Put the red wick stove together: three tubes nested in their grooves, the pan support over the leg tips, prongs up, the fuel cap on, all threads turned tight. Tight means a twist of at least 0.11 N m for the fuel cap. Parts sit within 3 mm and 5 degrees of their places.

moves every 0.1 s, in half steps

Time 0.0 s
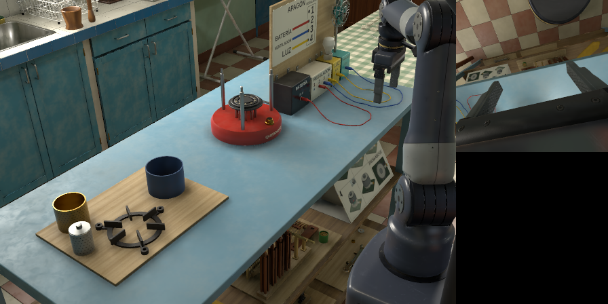C531 R606657586500600501443501418110e604583503

hold
B504498499
B515493498
B529487496
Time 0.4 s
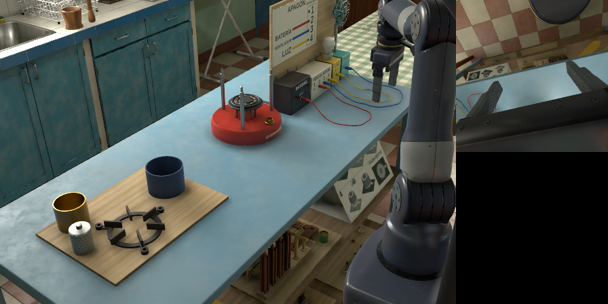C531 R604657589500600501443501418110e603583505

B541482494
B548478493
B552476493
B550478493
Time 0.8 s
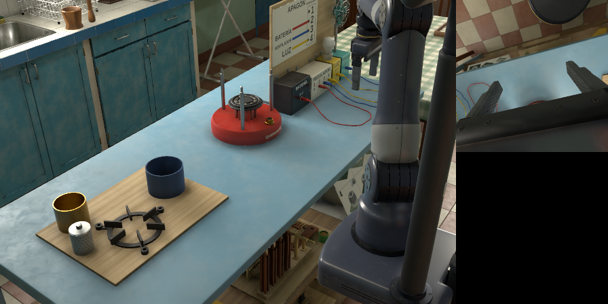C531 R594657610500600501441501419110e592583524

B542482494
B531486495
B518491497
hold
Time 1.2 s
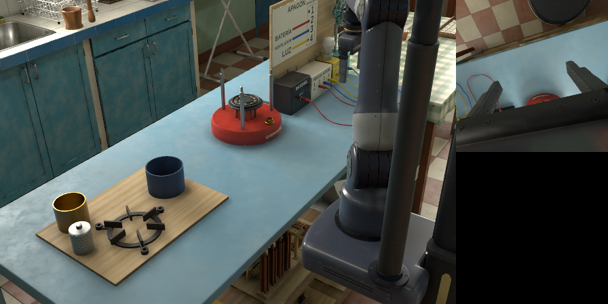C531 R589658622500600500440500420110e585583538

hold
hold
R498500501
hold
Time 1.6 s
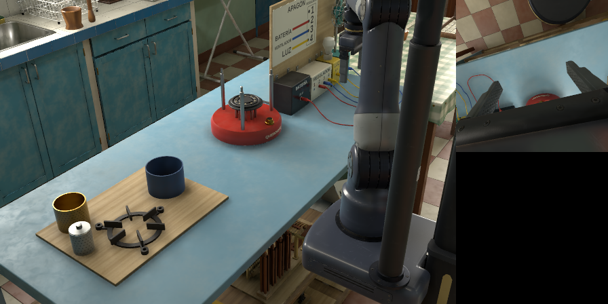C531 R590657621500600501440501420110e585583538

hold
hold
R481506494499512498461
R459516490495526496500
R432528481495540494500
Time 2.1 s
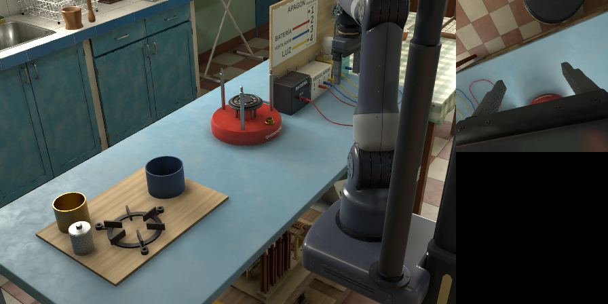C531 R583660619502600499430500429092e584583538

R412536478492554493500
R399538473489562492500
R391542471487566493500
R388544470487566496500
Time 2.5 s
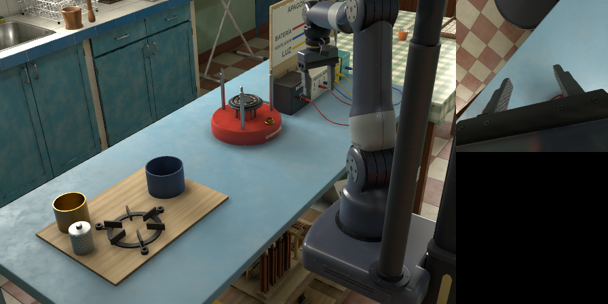C531 R561669613505599489406501467071e579584542

R388544470486566498500
R388542470487568500500
R386542471487568500500
R384542472486568503500
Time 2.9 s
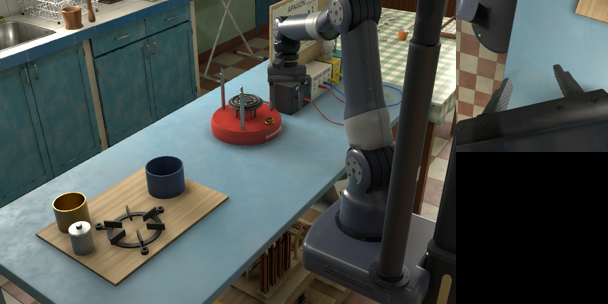C531 R536678607498598478401501517071e571587549

R385542474487568505500
R385542474488566508500
R382542475489568510500
R384540476489568510500
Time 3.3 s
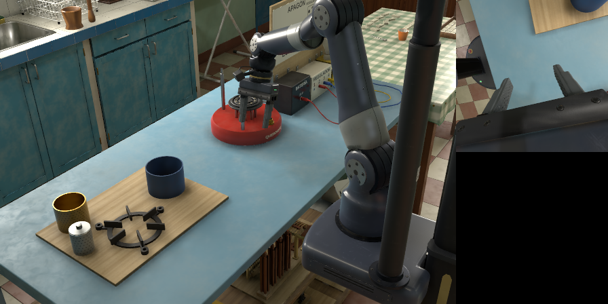C531 R511687601481595475421501562071e563591554

R383542477490568512500
R383542477493568513500
R383542479494568514500
R383540482497568515500
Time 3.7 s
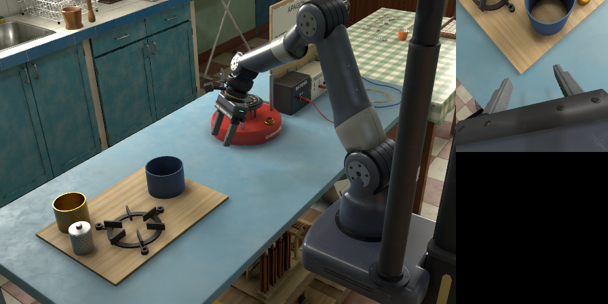C531 R486697596462591483461500592071e554594555

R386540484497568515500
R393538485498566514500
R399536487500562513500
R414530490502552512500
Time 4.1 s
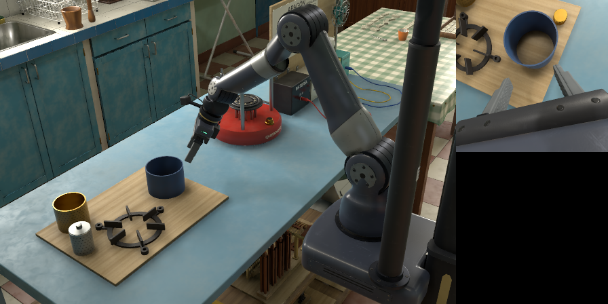C531 R463705593451587503507501600071e543598553

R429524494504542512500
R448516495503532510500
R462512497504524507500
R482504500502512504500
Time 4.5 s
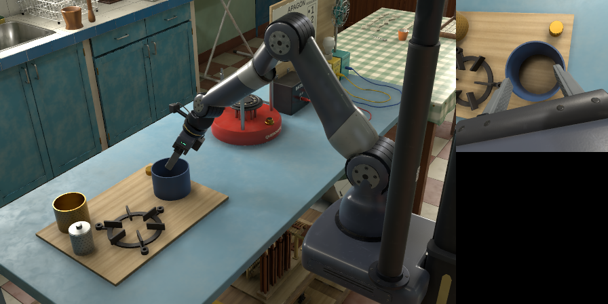C531 R452709591448584515528500596071e535602550

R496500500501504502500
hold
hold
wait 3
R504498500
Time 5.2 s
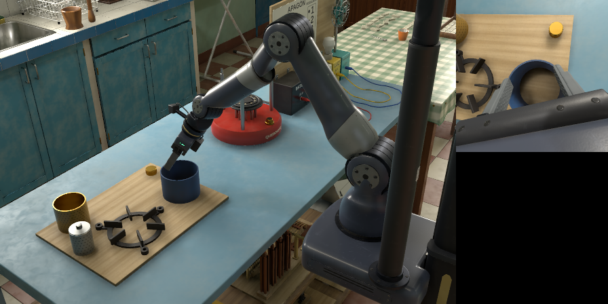C531 R452709592448584516528500596071e535602550

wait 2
R503498501
hold
R512496496
R528492488
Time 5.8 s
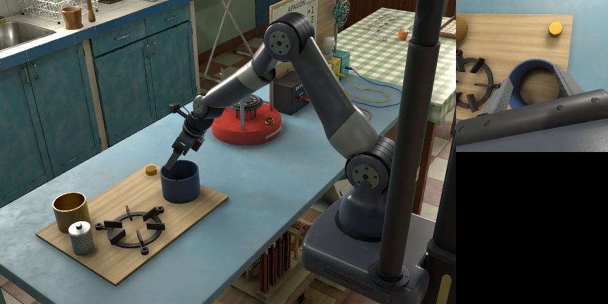C531 R453709592448584516528500596071e535602550

R541498483
R541512483
R526528489
R496540500
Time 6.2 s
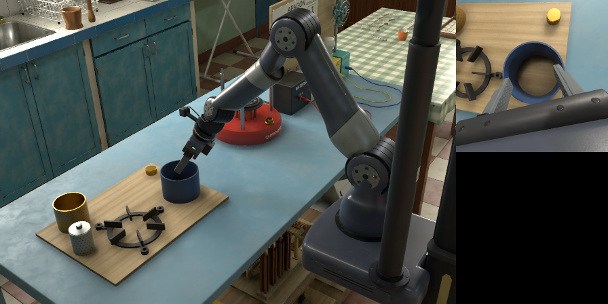C531 R460712588447584516528500596071e538600549

R479544507
R479536507
R488522502
hold
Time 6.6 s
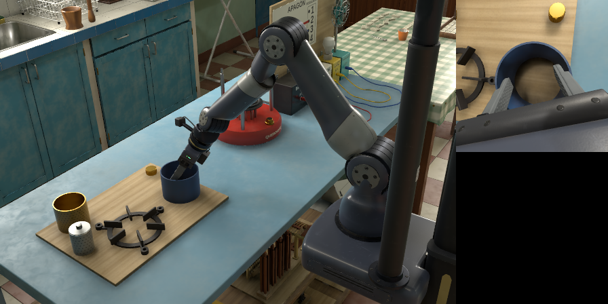C531 R456719590448584516528500596071e532605552

hold
R503498501
hold
R503498501500500500520
R502498499
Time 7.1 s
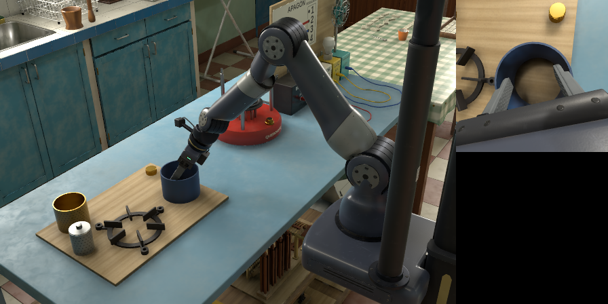C531 R456720590448584516528500596071e532605552

hold
hold
hold
hold
R503486501
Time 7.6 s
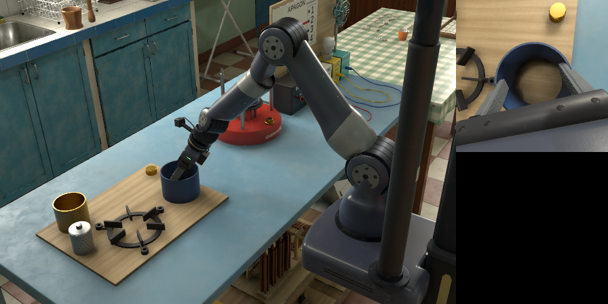C531 R455720590448584516528500596088e532605552

R503466501
R510442515500504500500
R523426540500508500500
R534418566500510500500
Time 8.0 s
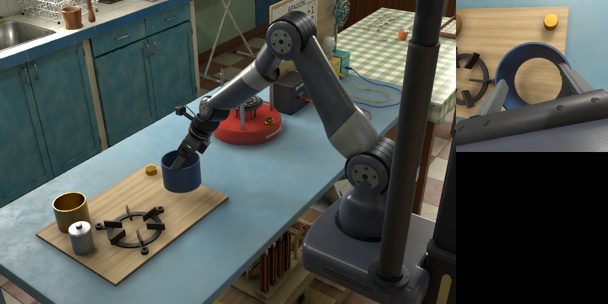C531 R458709593448584517531500595088e538600550

R542418582500512500500
R547420591500514500500
R547424591500514500500
R548424592500516500500
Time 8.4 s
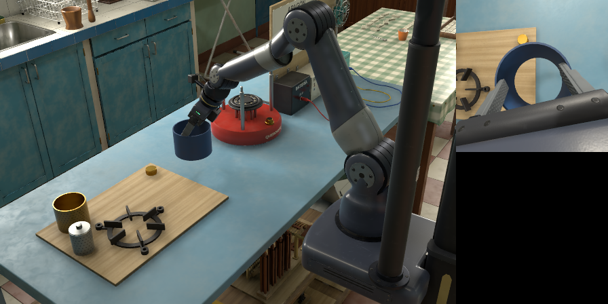C531 R467692612450584522540500592088e548596552

R548424588500516500500
R548424588501514502500
R547424591501514502500
R547426591502514499500
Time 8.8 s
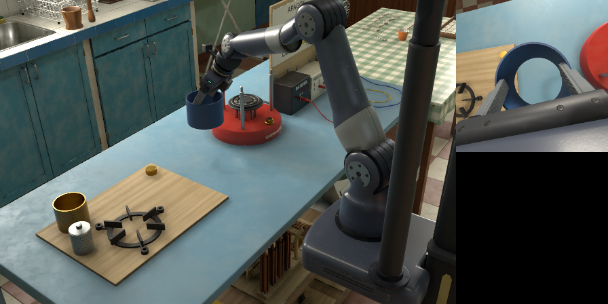C531 R477676632453584527550501587088e554595556

R548428592502516499500
R550438593500516500500
R554448600500514500500
R557460606501514502500
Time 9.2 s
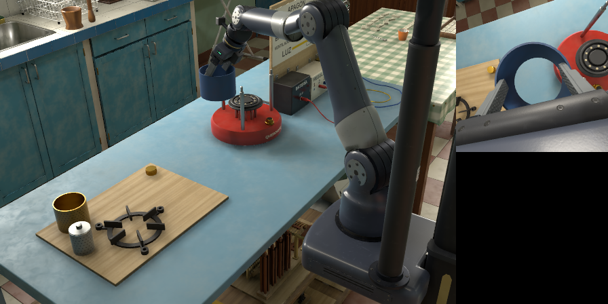C531 R488663653457584532559500581088e557598563

R559476609501516502500
R559492609502516499500
R556504604502514499500
R549510592503512501500
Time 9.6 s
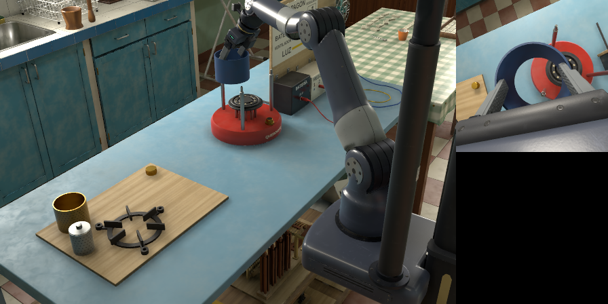C531 R500660676460584536568500574088e557608578

R542512577501510502500
R533510560500508500500
R525508544502506499500
R516504526502504499500
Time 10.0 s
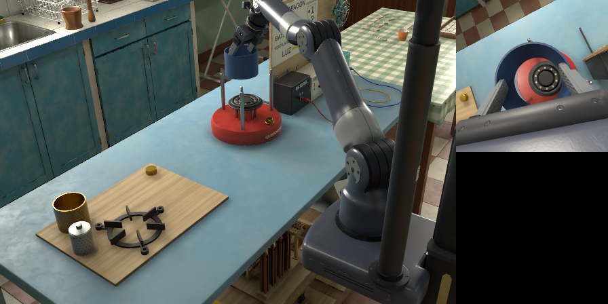C531 R507663690463584539572500569088e558619588

R506500508
hold
R501496497
hold
R504508500
